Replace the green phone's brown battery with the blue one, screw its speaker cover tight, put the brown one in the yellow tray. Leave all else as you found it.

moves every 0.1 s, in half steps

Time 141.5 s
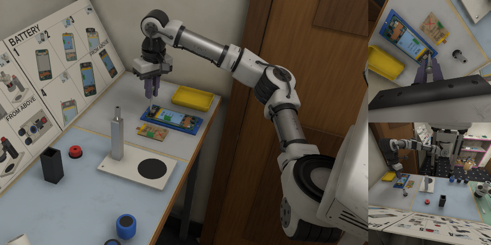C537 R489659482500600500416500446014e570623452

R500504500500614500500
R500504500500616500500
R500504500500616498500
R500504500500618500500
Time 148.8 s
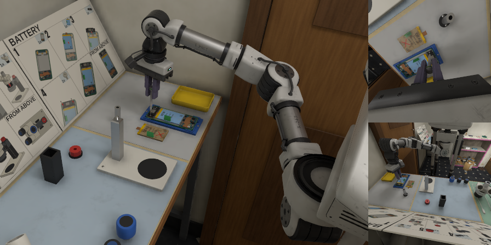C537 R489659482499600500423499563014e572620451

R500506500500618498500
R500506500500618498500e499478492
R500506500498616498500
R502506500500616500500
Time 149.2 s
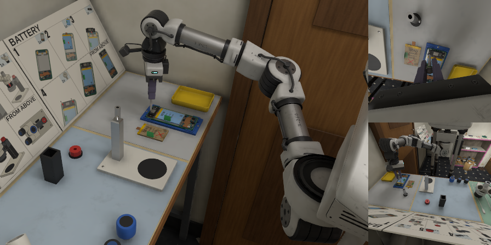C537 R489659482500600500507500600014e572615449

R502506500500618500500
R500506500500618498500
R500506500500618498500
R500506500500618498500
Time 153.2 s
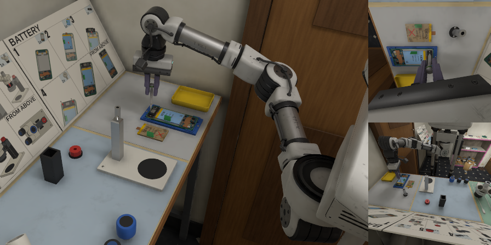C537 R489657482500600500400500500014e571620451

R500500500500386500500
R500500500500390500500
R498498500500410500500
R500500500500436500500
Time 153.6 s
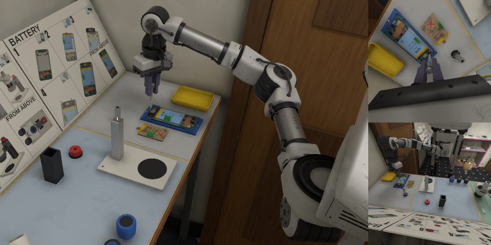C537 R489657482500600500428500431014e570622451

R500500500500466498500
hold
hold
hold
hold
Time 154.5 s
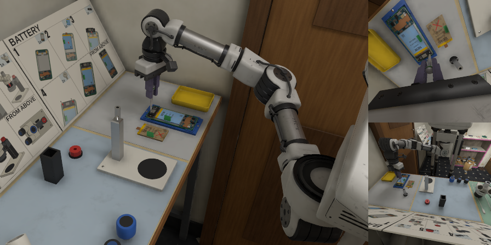C537 R489659482500600500439500421014e571624452

R498508500500522500500
R500506500500546500500
R498506500500576500500
R498506500500598500500
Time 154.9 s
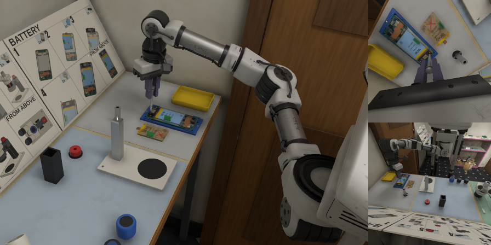C537 R489659482500600500417500444014e571623451

R498506500500610500500
R500506500500612500500
R500506500500612500500
R500506500500612500500
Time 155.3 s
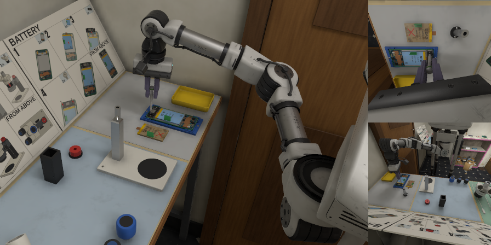C537 R489659482500600500402500520014e571621451

R500506500500612500500
R500506500500614500500
R500506500500614500500
R500508500500612500500
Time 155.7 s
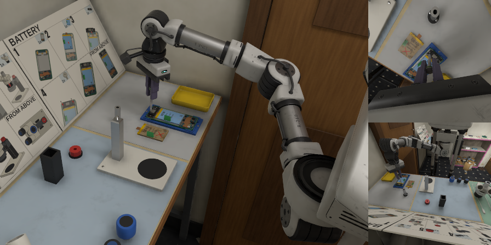C537 R489659482500600500448500585014e572618450

R500508500500612500500
R500508502500614500500
R500508502500614498500
R500508502500612498500
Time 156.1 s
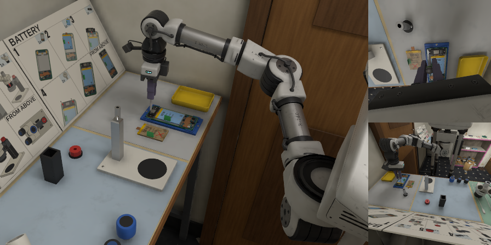C537 R489659482500600500536500593014e572614449

R502508500500612500500
R502508500500614500500
R500508500500614498500
R500508500498612498500e498496498
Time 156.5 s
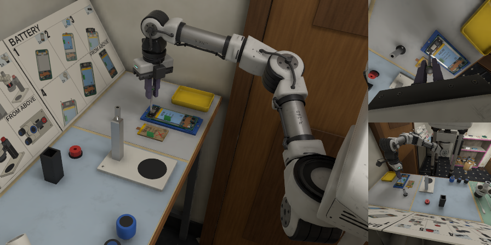C537 R489659482500600500589500546014e572611447

R500508500500610500500e501508504
R500508502500606500500e502500500
R500508502500586500500e499492496
R500506502500560500500
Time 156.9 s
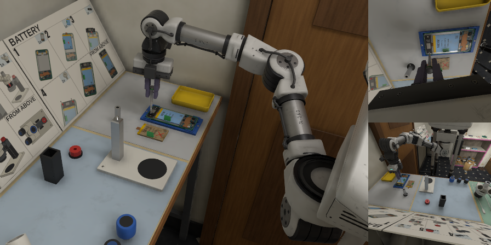C537 R489659482500600500597500475014e572610447

R500498500500532498500
R500492500500508498500
R500488500500476500500
R500490500500446500500
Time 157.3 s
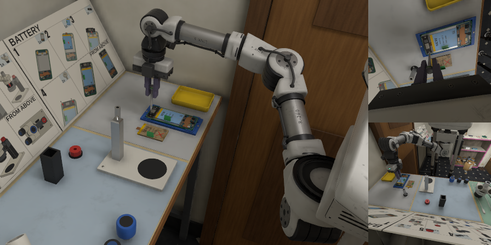C537 R489658482500600500595500469014e571609447

R500496500500416500500
R498496498500398500500
R500496500500410500500
R500496500500434500500
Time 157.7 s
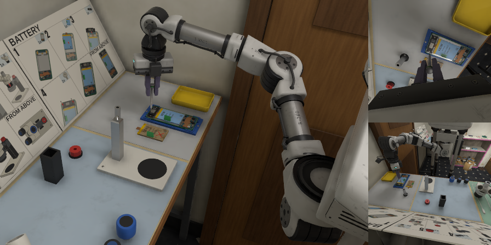C537 R489657482500600500595500532014e571612448

R500498500500464500500
R500500500
hold
hold
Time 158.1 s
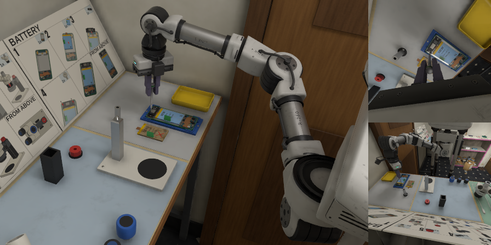C537 R489657482500600500589500546014e571612448

hold
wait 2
R498508500
R498516500
R498518500
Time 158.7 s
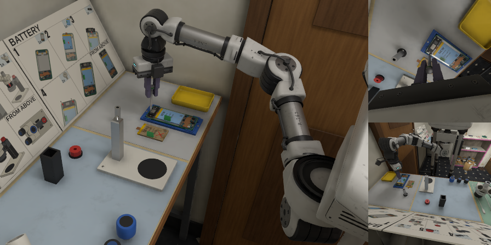C537 R489659482500600500589499546014e571613448

R500512500498504500500
R500508500500524500500
R500508500500552500500
R500508502500584500500
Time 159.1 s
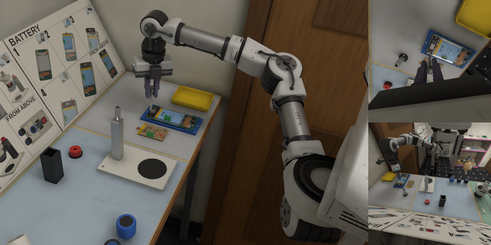C537 R489659482500600500598500522014e571613448

R500508502500604500500
R500508502500592500500
R500506500500568500500
R500498500498536500500
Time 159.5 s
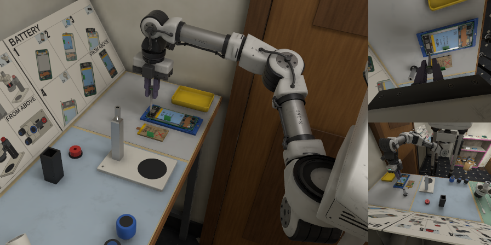C537 R489659482500600500593500464014e571610447

R500492500500508500500
R500490500500476500500
R500490500500448500500
R500494500500418500500
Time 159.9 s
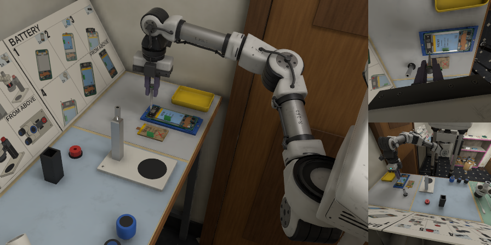C537 R489658482500600500599500488014e571610447

R500496500500398500500
R500498500500410500500
R500496500500434500500
R500498500500464500500
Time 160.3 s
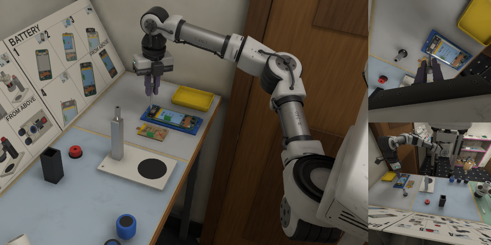C537 R489657482500600500590500544014e571612448

hold
hold
hold
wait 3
R498482500500498500500
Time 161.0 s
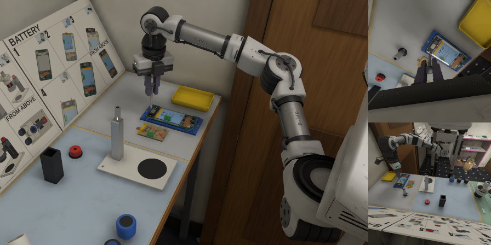C537 R489657482500600500589500546014e571613448

R492462499500494500500
R468444490500480500500
R441438479502466500500
R411452469502460500500
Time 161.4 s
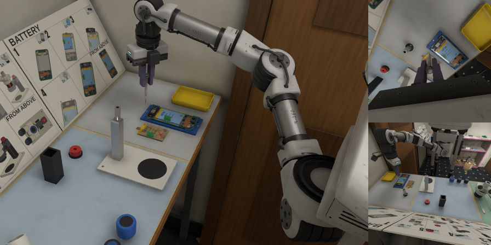C537 R482647480500600500581500558014e563609446

R397474465502460500500
R412492471500468500500
R439498480500480500500
R470500490
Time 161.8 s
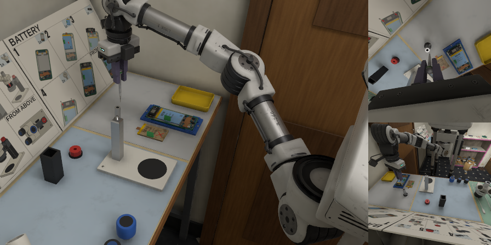C537 R465643474500600500566500575014e544610440

hold
hold
R502500502500498500500
R500500500
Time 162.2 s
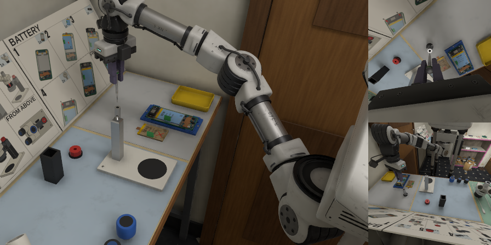C537 R463643474500600500565500576014e543610440

R500500500500500500500
hold
hold
hold
R500518500
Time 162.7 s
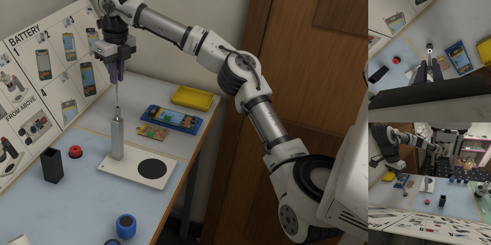C537 R463643474500600500565500576014e543610440

R502536500
R502546502
R500544502
R500536500
